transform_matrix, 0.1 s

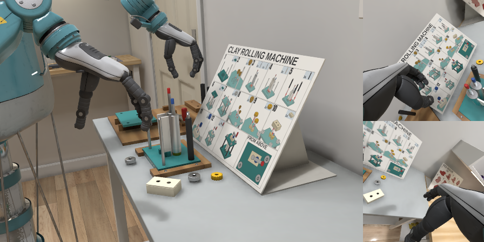R 439 -228 211, 0 0 -100, 100 0 0, 96, tips 15 -12 123, 21 106 124, 4 106 125. L 483 211 211, 1 1 -100, -99 -17 -1, 30, tips 15 -24 124, 24 -69 126, 7 -70 125. Base. Camera 679 -814 393, -20 94 -29, 98 18 -8
right matrix: 0.000 1.000 -0.001 0.439 1.000 0.000 0.001 -0.228 0.001 -0.001 -1.000 0.211; gripper: 0.096; thumb: 0.015 -0.012 0.123; index: 0.021 0.106 0.124; middle: 0.004 0.106 0.125
left matrix: 0.169 -0.986 0.013 0.483 -0.986 -0.169 0.008 0.211 -0.006 -0.014 -1.000 0.211; gripper: 0.030; thumb: 0.015 -0.024 0.124; index: 0.024 -0.069 0.126; middle: 0.007 -0.070 0.125
base: 0.000 0.000 0.000

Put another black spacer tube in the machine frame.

right matrix: 0.000 1.000 0.000 0.439 1.000 0.000 0.000 -0.228 0.000 0.000 -1.000 0.211
left matrix: 0.170 -0.985 0.011 0.484 -0.985 -0.170 0.011 0.262 -0.009 -0.013 -1.000 0.203; thumb: 0.016 -0.024 0.124; index: 0.024 -0.070 0.126
